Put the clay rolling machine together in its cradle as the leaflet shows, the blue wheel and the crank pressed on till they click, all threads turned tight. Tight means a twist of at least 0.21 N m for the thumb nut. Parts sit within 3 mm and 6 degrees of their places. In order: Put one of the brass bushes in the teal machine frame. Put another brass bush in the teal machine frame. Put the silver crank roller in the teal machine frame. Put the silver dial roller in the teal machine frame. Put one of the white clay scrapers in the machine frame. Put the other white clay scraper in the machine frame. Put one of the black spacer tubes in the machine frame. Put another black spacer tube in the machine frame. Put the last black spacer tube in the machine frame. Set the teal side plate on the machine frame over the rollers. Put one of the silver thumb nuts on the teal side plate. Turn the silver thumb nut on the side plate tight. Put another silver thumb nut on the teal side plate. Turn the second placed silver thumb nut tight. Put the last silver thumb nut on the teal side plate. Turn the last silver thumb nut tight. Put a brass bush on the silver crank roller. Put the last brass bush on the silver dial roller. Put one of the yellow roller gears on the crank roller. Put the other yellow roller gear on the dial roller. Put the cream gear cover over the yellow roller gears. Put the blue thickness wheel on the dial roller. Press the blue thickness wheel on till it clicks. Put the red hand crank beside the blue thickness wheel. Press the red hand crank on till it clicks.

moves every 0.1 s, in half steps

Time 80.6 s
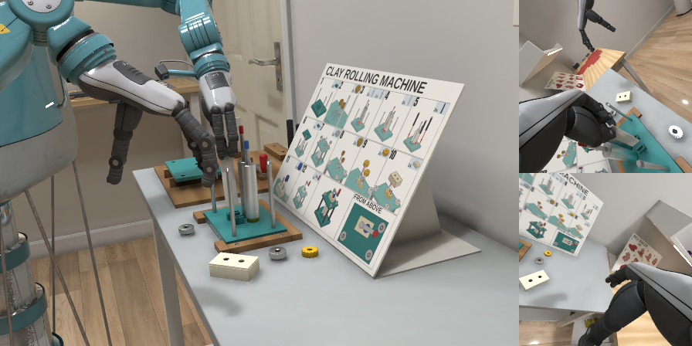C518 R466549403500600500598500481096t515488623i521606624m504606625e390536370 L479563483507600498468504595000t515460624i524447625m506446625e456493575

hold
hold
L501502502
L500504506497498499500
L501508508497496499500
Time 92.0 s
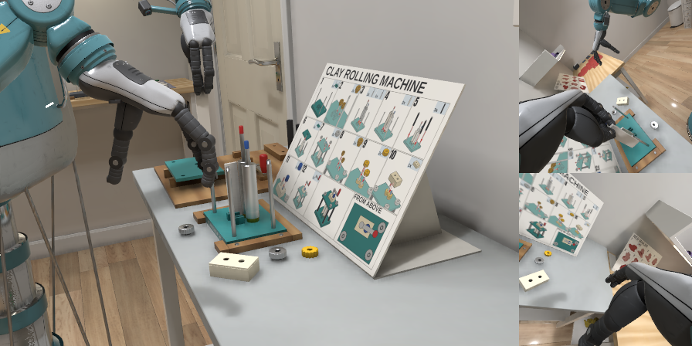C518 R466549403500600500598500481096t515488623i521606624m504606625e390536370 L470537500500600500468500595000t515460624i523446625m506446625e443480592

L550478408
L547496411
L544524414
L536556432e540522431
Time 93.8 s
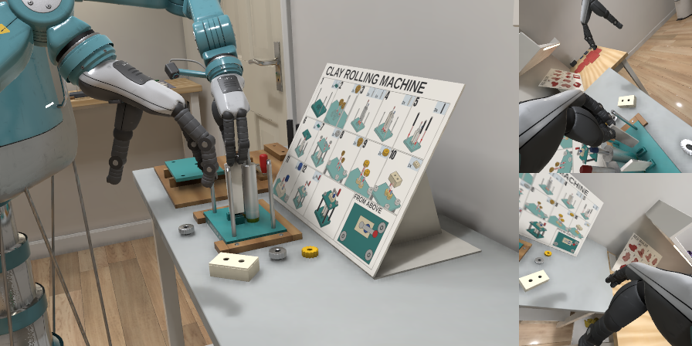C518 R466549403500600500598500481096t515488623i521606624m504606625e390536370 L483564476501600499467501594000t515460624i523446625m506446625e460494566

L496504512497502497500
L498504511497502497500
L497504510
L495504510499500496500
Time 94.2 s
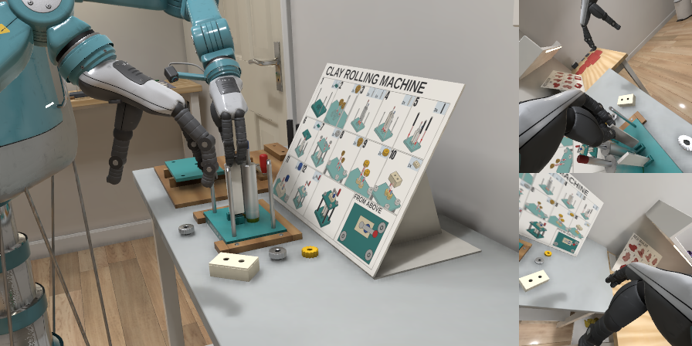C518 R466549403500600500598500481096t515488623i521606624m504606625e390536370 L483565478503600497468503595000t515460624i523446625m506446625e459495569

L496504512499502496500
L498504511497502497500
L499506509
L498506505499500498500
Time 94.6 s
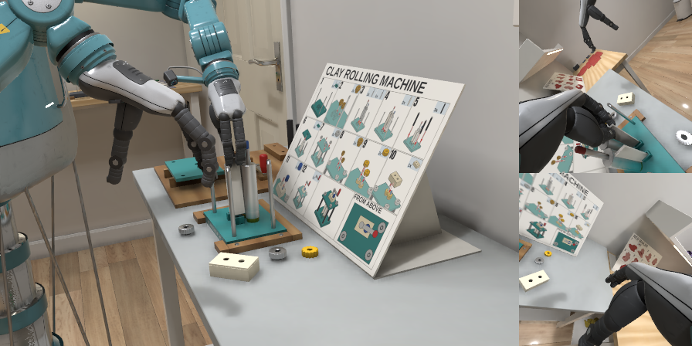C518 R466549403500600500598500481096t515488623i521606624m504606625e390536370 L482566480505600496469506595000t515460624i523446625m506446625e457496571

L499506503
L500506500
L500508500
L500508500
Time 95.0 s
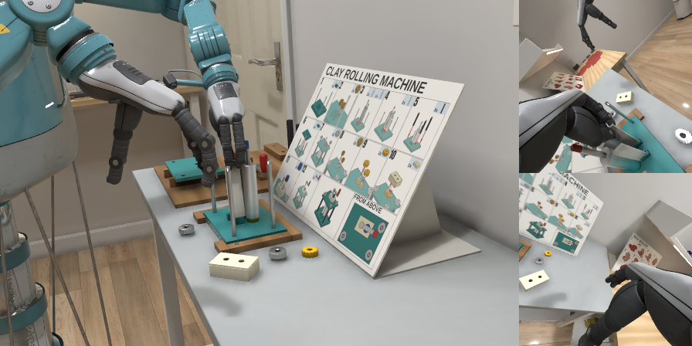C518 R466549403500600500598500481096t515488623i521606624m504606625e390536370 L482568480505600496469506595000t515460624i523446625m506446625e457497572

L500510500
L500510500
L500508500
L500506500
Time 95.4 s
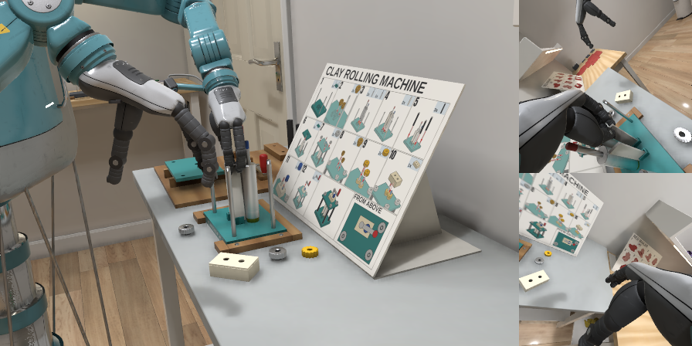C518 R466549403500600500598500481096t515488623i521606624m504606625e390536370 L482570480505600496469506595000t515460624i523446625m506446625e457498571

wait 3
Lt500492497i499504498m500504498
Lt499500500i500501500m500501500
Lt500501500i500499500m500499500
Lt500501500i500498500m500498500
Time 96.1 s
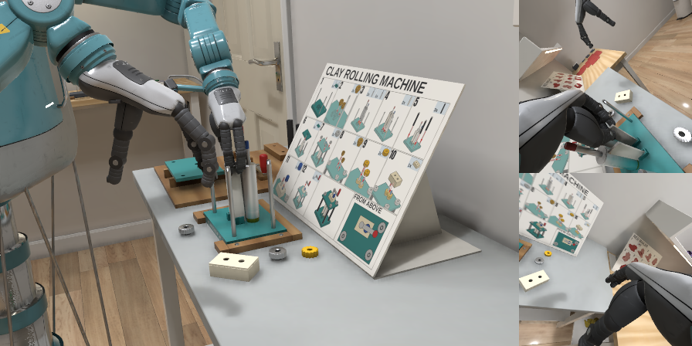C518 R466549403500600500598500481096t515488623i521606624m504606625e390536370 L482570480505600496469506595002t514462624i524445625m506445625e457498571

Lt500501500i500497500m500497500
Lt500502500i500497500m500497500
Lt500504500i500497500m500496500
hold
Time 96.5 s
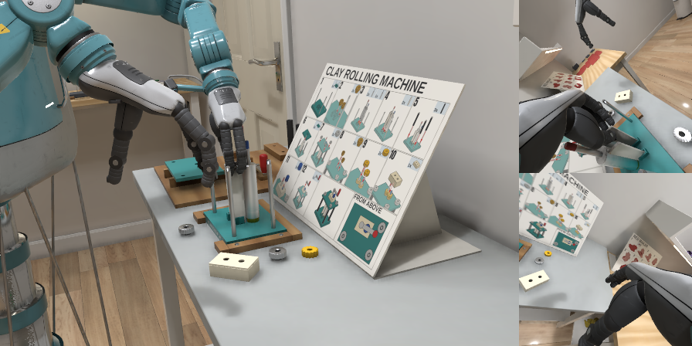C518 R466549403500600500598500481096t515488623i521606624m504606625e390536370 L482570480505600496469506595009t514465624i523441625m506441625e457498571

Lt501503500i500498500
hold
L500488500e503486501
L500468500
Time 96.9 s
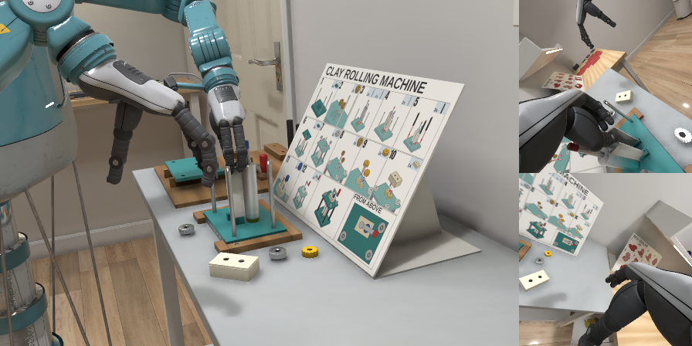C518 R466548403500600500598500481096t515488623i521606624m504606625e390536370 L482568480505600496469506595012t515467624i523440625m506440625e457497571

L503444501
L505424507
L515412518500498500500
L527412532500496500500
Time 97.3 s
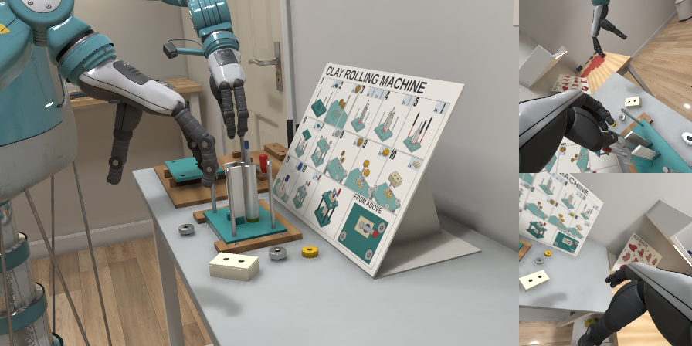C518 R466549403500600500598500481096t515488623i521606624m504606625e390536370 L485551483506600496468506595012t515467624i523440625m506440625e457489575

L538424543501488502500
L545442551501474502500e482464531
L553460561501466504500
L561470571501466504500
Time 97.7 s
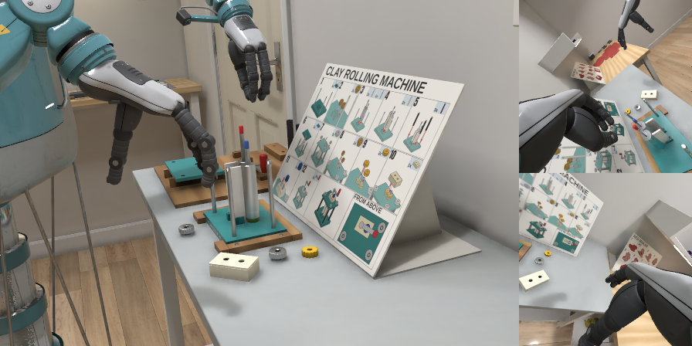C518 R466549403500600500598500481096t515488623i521606624m504606625e390536370 L493541493505600497453505588012t515467624i523440625m506440625e453481582

L566472575501468502500
L567474579501468502500
L565474580501466502500
L561474580501464502500e483486517
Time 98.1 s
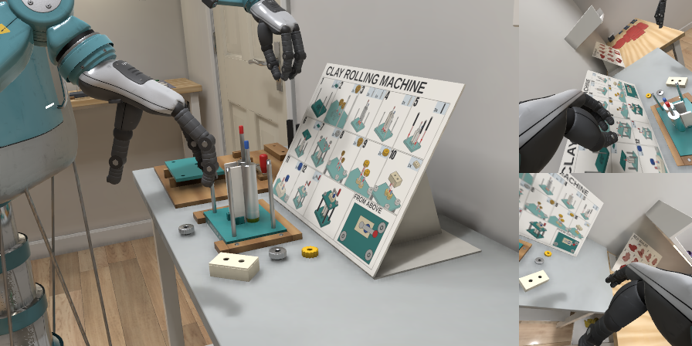C518 R466548403500600500598500481096t515488623i521606624m504606625e390536370 L508535510503600498433504574012t515467624i523440625m506440625e448480587

L551470583501466502500e481482518
L545466588501470502500
L536466593501470502500
L528464594503468503500
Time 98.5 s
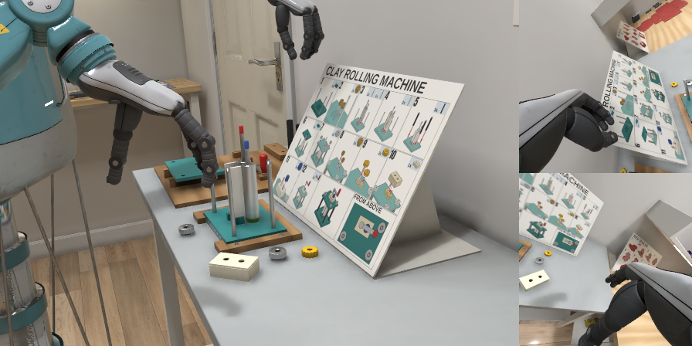C518 R466549403500600500598500481096t515488623i521606624m504606625e390535370 L517528529502600499417502556012t515467624i523440625m506440625e443477592

L523478592503468503500
L518504585501470502500
L513542566501478502500
L508578538
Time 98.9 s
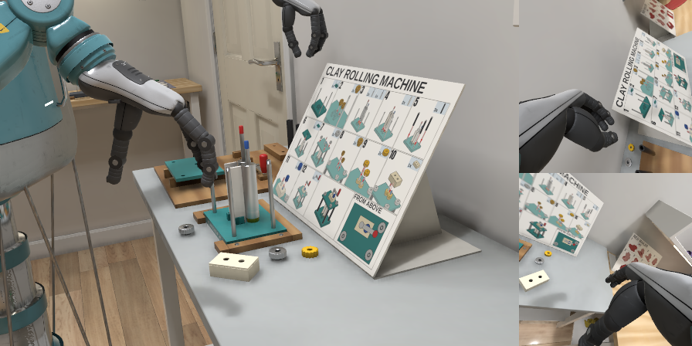C518 R466549403500600500598500481096t515488623i521606624m504606625e390535370 L521531548500600500407500536012t515467624i523440625m506440625e438478596

L502600516e504522499
L500606504
L500600500499498498500
L500594500
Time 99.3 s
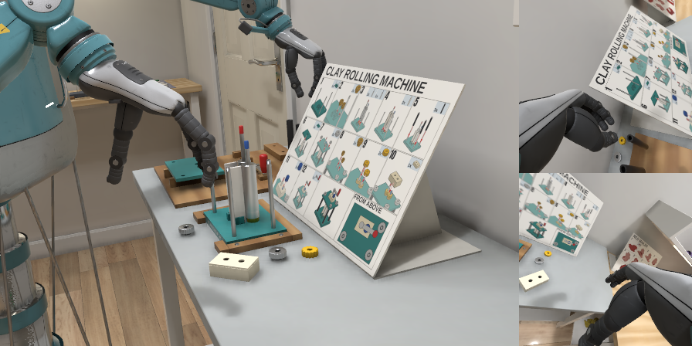C518 R466548403500600500598500481096t515488623i521606624m504606625e390536370 L522553549500600500406500535012t515467624i523440625m506440625e440484595

L499578498
L499558498
L500536500
L500516500
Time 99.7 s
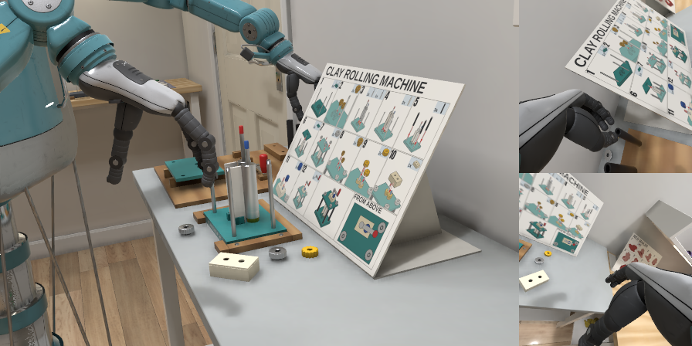C518 R466549403500600500598500481096t515488623i521606624m504606625e390536370 L522564549500600500406500535012t515467624i523440625m506440625e442489593

hold
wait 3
Lt500505500i500494500m500494500
Lt500509500i500491500m500491500
hold
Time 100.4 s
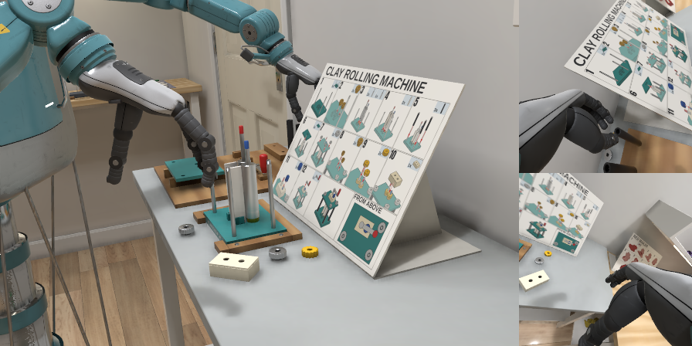C518 R466549403500600500598500481096t515488623i521606624m504606625e390536370 L522564549500600500406500535021t515471624i523435625m506435625e442489593

hold
hold
hold
L500510500
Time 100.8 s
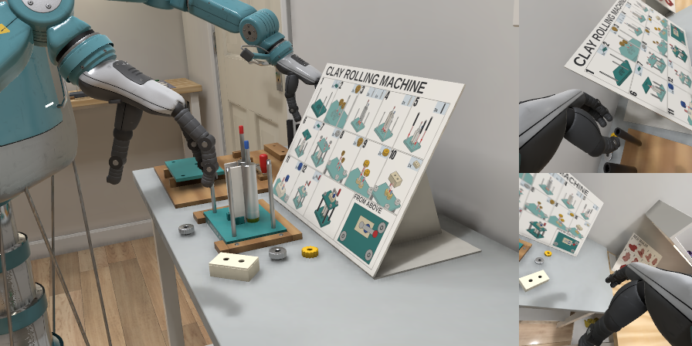C518 R466549403500600500598500481096t515488623i521606624m504606625e390536370 L522564549500600500406500535030t515476624i524431625m506431625e442489593

L499526498
L500538496
L500538496
L499526498
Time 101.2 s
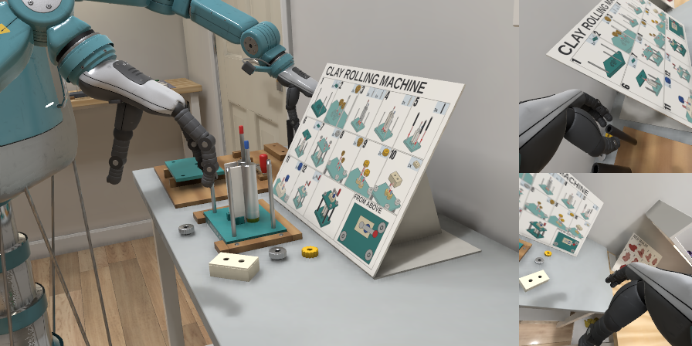C518 R466549403500600500598500481096t515488623i521606624m504606625e390536370 L522572548500600500406500535030t515476624i524431625m506431625e443492591

L498512501
hold
L500500500
hold
Lt500495500i500504500m500505500
hold
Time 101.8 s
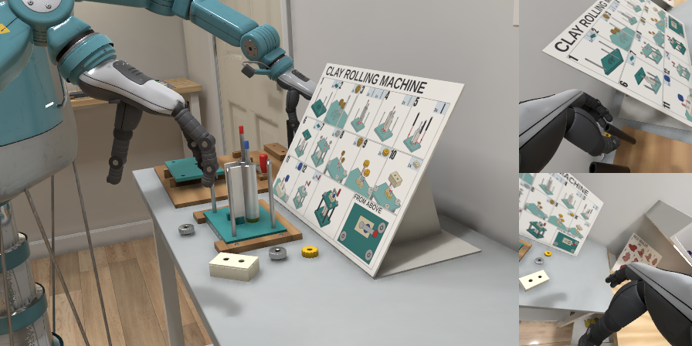C518 R466549403500600500598500481096t515488623i521606624m504606625e390536370 L522572548500600500406500535028t515475624i524432625m506432625e443492591

Lt500495500i500505500m500505500
Lt500496500i500505500m500505500
Lt500496500i500505500m500505500
Lt500496500i500505500m500505500
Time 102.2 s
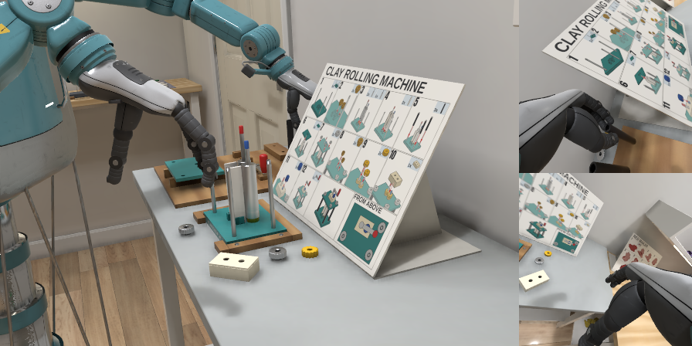C518 R466549403500600500598500481096t515488623i521606624m504606625e390536370 L522572548500600500406500535014t515468624i524439625m506440626e443492591

Lt500496500i500505500m500505500
Lt500496500i500505500m500505500
Lt500499500i500502500m500501500
Lt500492498i499503499m500503498
Lt501485494i499506497m500506496
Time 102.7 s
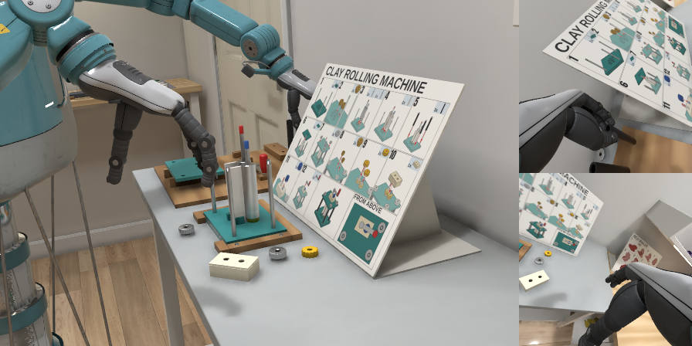C518 R466549403500600500598500481096t515488623i521606624m504606625e390536370 L522572548500600500406500535009t515467625i524442626m506443626e443492591

Lt502480492i498509496m500509495
L500488500t502482493e501488502
L500466500t502482494i498510497m499509496
L500440500
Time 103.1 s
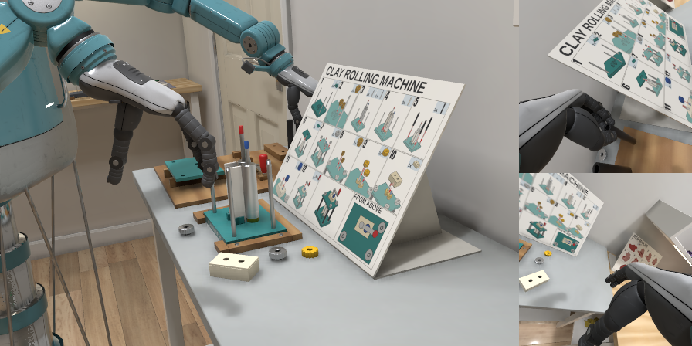C518 R466549403500600500598500481096t515488623i521606624m504606625e390536370 L522569548500600500406500535007t515464624i524442625m506443625e443490591

L500418500
L500402500
L502392499
L500390496
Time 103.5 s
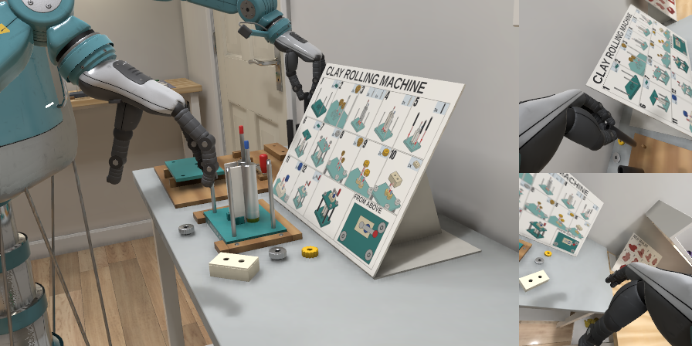C518 R466549403500600500598500481096t515488623i521606624m504606625e390536370 L522552548500600500406501535006t515464624i524442626m505444625e439484595

L497390493501502502500i498511495e495462504
L492398479501500502500
L486408454500498500500
L479434429500492500500
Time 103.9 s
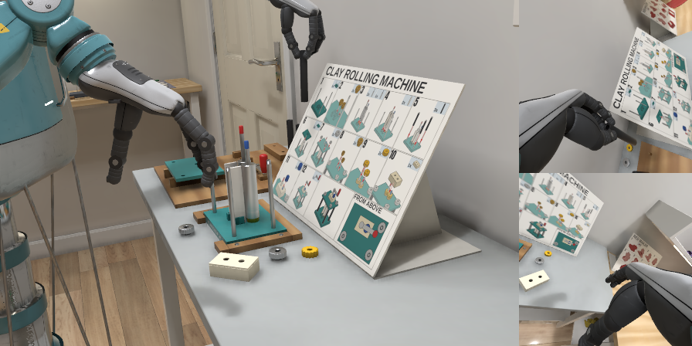C518 R466549403500600500598500481096t515488623i521606624m504606625e390535370 L520527543500600500406500535005t515464624i525442625m505444625e439477595

L474466409500486500500
L471492397500484500500e539484463
L468510394500484500500e546484452
L468518394501486502500
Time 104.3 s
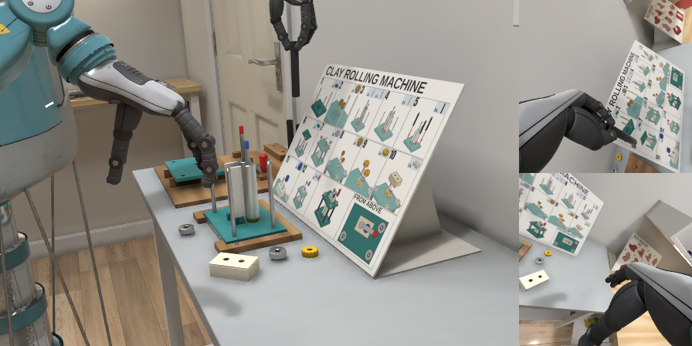C518 R466549403500600500598500481096t515488623i521606624m504606625e390536370 L514523522500600500403500525005t515464624i525442625m505444625e447473588

L468520394500486500500
L469522396498486501500
L469520396498486501500e549494421
L469520396500486500500
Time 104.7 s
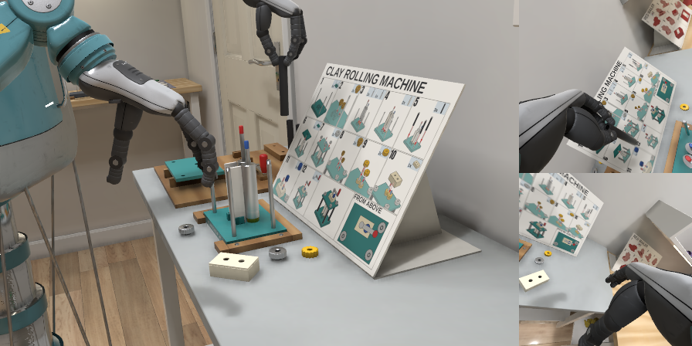C518 R466549403500600500598500481096t515488623i521606624m504606625e390536370 L507528500500600500401500514005t515464624i525442625m505444625e458473573

L468520394500486500500
L467520399500488500500
L471518408500488500500
L479520429500490500500i497511496m500507497e517506423
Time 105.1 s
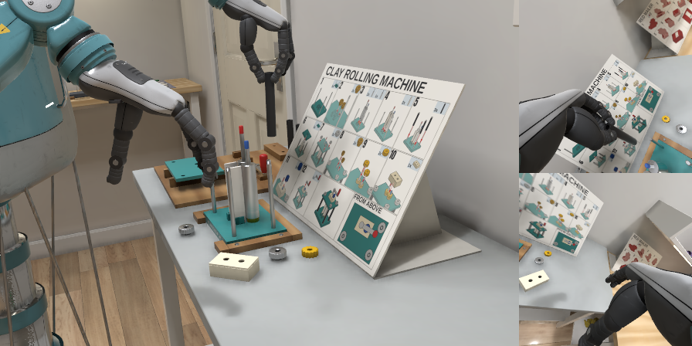C518 R466549403500600500598500481096t515488623i521606624m504606625e390536370 L500532478500600501400500505005t515464624i525442625m505444625e466474552

L485526456
L492522479497498499500
L498512494
L500504500500500500500
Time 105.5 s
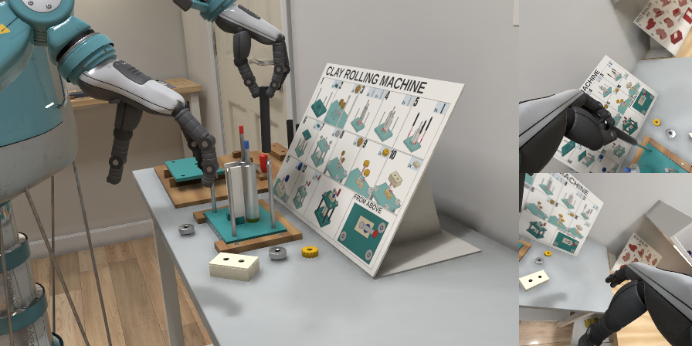C518 R466549403500600500598500481096t515488623i521606624m504606625e390536370 L498536472500600500400500502006t515464624i524442625m505444625e467476545

hold
hold
hold
hold
L501504502
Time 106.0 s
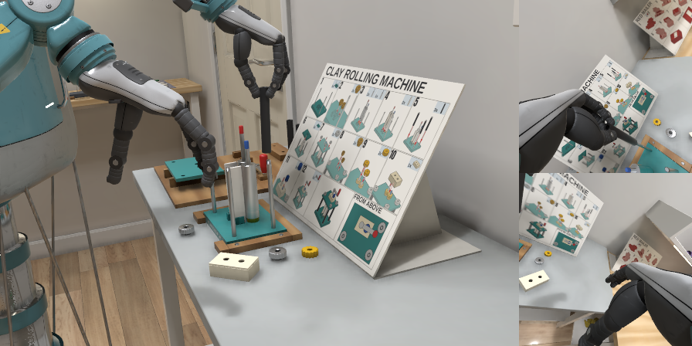C518 R466549403500600500598500481096t515488623i521606624m504606625e390536370 L498536472500600500400500502006t515464624i524442625m505444625e467476545

L499508503501500497500
L499510503
L498510501501500497500
L498508501
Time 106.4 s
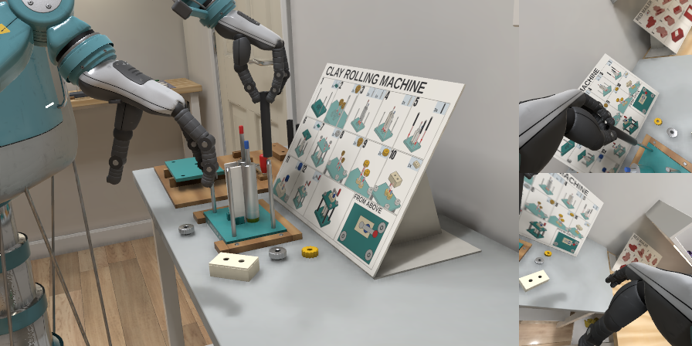C518 R466549403500600500598500481096t515488623i521606624m504606625e390536370 L498538472502600501400502502006t515464624i524442625m505444625e467477545

L498506501
L500506500
L500506500
L500506500
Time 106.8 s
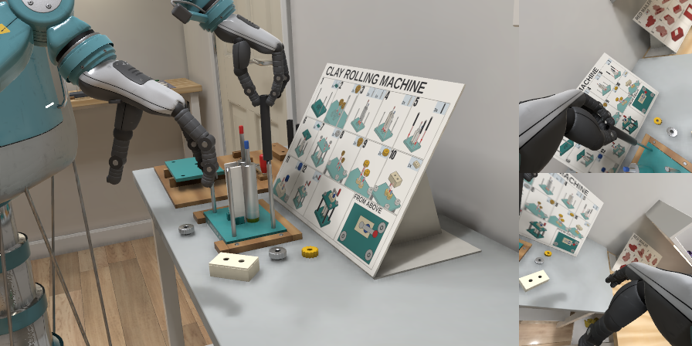C518 R466549403500600500598500481096t515488623i521606624m504606625e390536370 L498540472502600501400502502006t515464624i524442625m505444625e467478545

L500506500
L500508500
L500508500
L500506500
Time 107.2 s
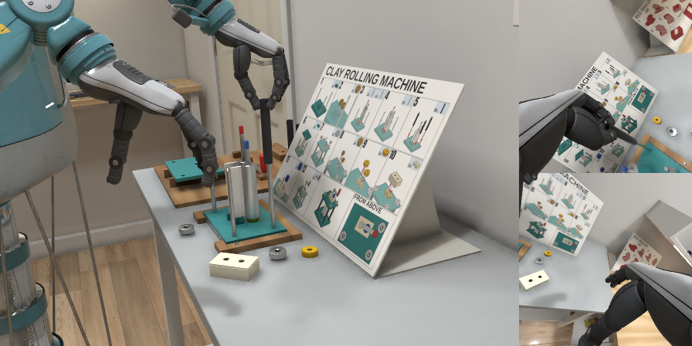C518 R466549403500600500598500481096t515488623i521606624m504606625e390536370 L498541472502600501400502502006t515464624i524442625m505444625e467479545

L500504500
hold
hold
L500502500
L500518500
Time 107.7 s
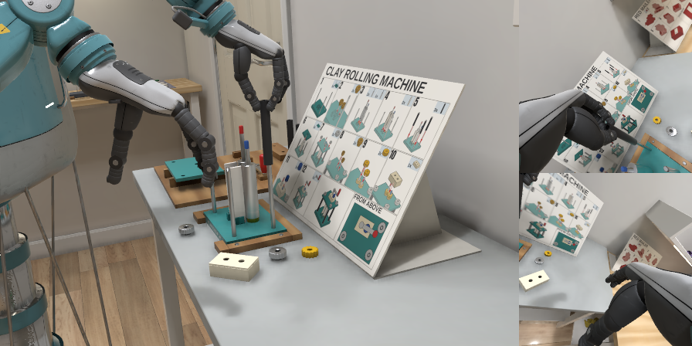C518 R466549403500600500598500481096t515488623i521606624m504606625e390536370 L498542472502600501400502502006t515464624i524442625m505444625e467479545

L500536500
L500552500e501524491
L500562500e500528489
L500568500
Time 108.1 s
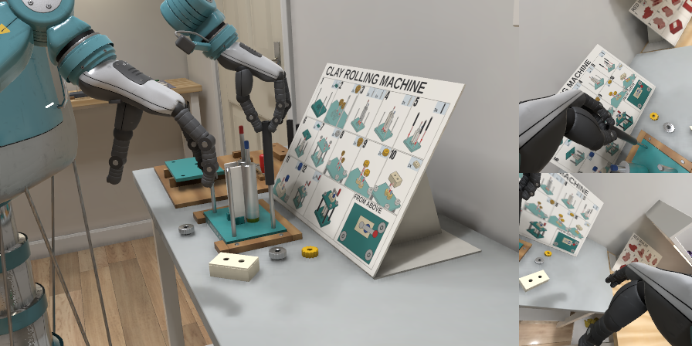C518 R466549403500600500598500481096t515488623i521606624m504606625e390536370 L498552472502600501400502502006t515464624i524442625m505444625e467484543

L500568500
L500562500
L500554500i497513495m501506497
L498540501
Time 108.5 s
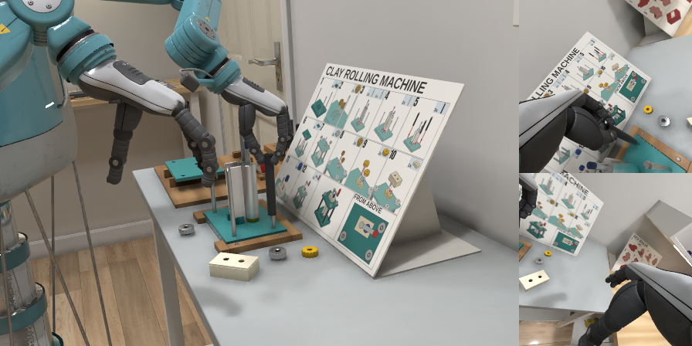C518 R466549403500600500598500481096t515488623i521606624m504606625e390536370 L498564472502600501400502502006t515464624i524442625m505444625e466493541

L500526500e499510492
L500518500
L500512500
hold
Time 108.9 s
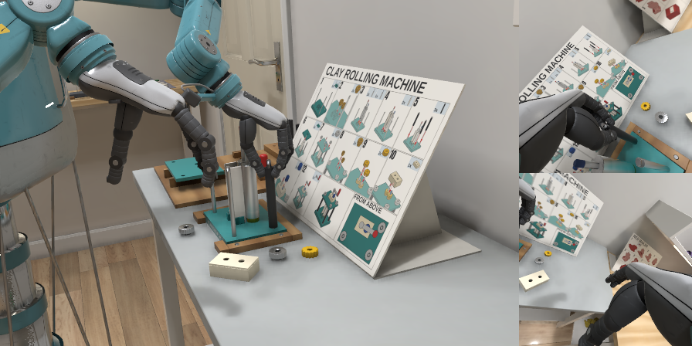C518 R466549403500600500598500481096t515488623i521606624m504606625e390536370 L498570472502600501400502502006t515464624i524442625m507444625e466495540

L500502500
hold
hold
Lt502486495i498509497m500505498
Lt501495498i499503499m500502499
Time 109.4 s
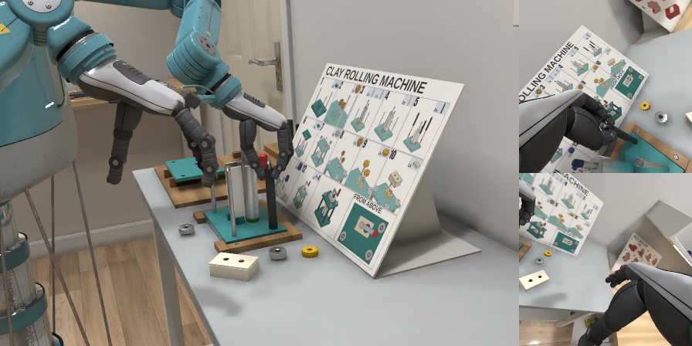C518 R466549403500600500598500481096t515488623i521606624m504606625e390536370 L498571472502600501400502502006t516464624i524442625m507444625e466495540

Lt500501500i500499500m500499500
Lt500501500i500499500m500499500
Lt500501500i500498500m500498500
Lt500502500i500498500m500498500
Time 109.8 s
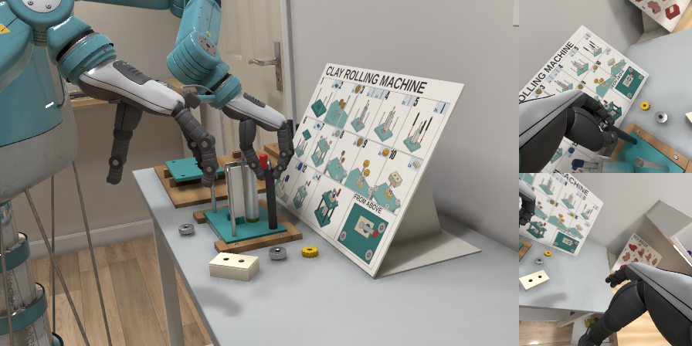C518 R466549403500600500598500481096t515488623i521606624m504606625e390536370 L498571472502600501400502502011t516466624i524440626m507442625e466495540

Lt500505500i500495500m500493500
Lt500509500i500490500m500487500
Li500493500m500491500
hold
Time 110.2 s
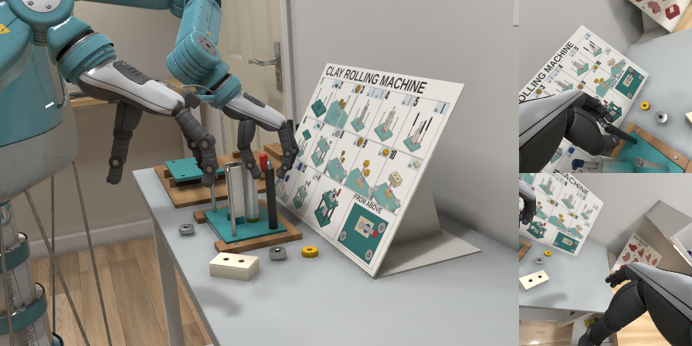C518 R466549403500600500598500481096t515488623i521606624m504606625e390536370 L498571472502600501400502502028t515474624i524431626m507431625e466495540

hold
hold
L500496500
L500480500
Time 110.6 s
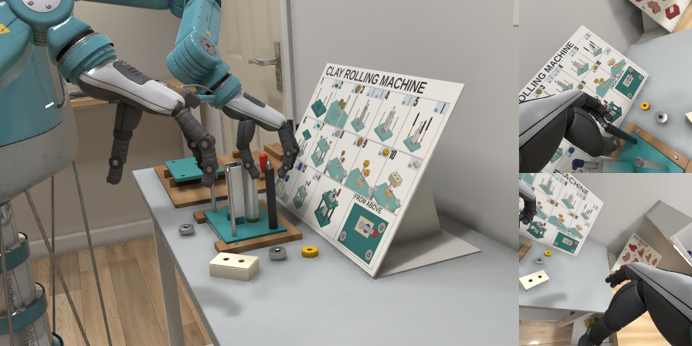C518 R466549403500600500598500481096t515488623i521606624m504606625e390536370 L498570472502600501400502502030t515476624i524431626m507430625e466495540

L500458500
L501434502
L499418509e504450516
L498412529e500442539
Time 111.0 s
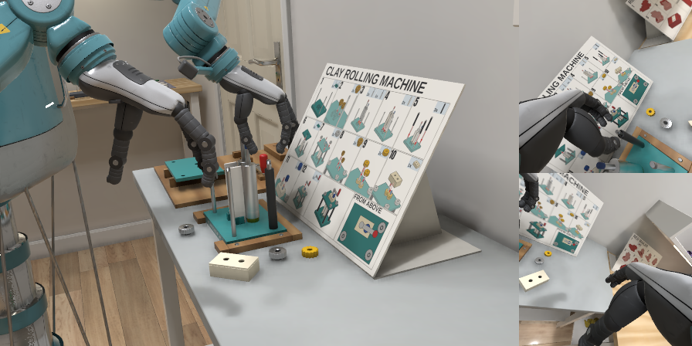C518 R466549403500600500598500481096t515488623i521606624m504606625e390536370 L498557473502600501400502502030t515476624i524431626m507430625e467487543

L497420553e493448560
L496450579e484466581
L496480596e475482596
L497500604e466494597
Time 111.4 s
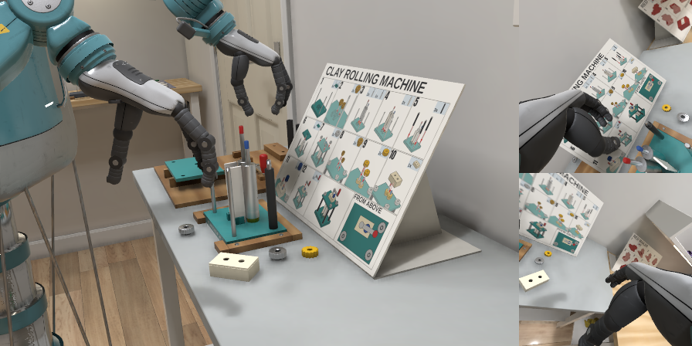C518 R466549403500600500598500481096t515488623i521606624m504606625e390535370 L497546489502600501400502502030t515476624i524431626m507430625e464479560

L499512603501500502500e459502595
L505518603e452506593
L510520603e449506584
L518516602e446504577
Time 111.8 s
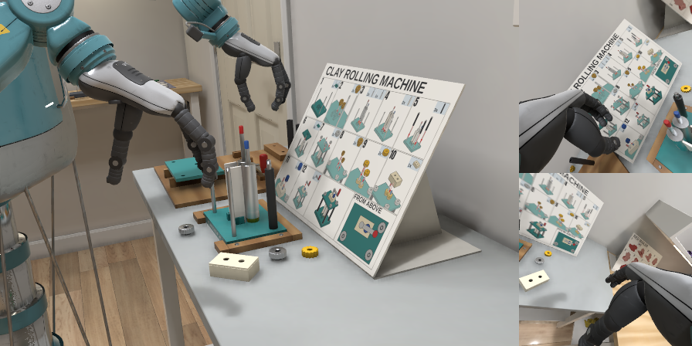C518 R466549403500600500598500481096t515488623i521606624m504606625e390536370 L497548509502600501400502502030t515476624i524431626m507430625e454480580

L524516600e443506569
L530516600e447504557
L536514598501500502500e450500549
L539514596e457506538
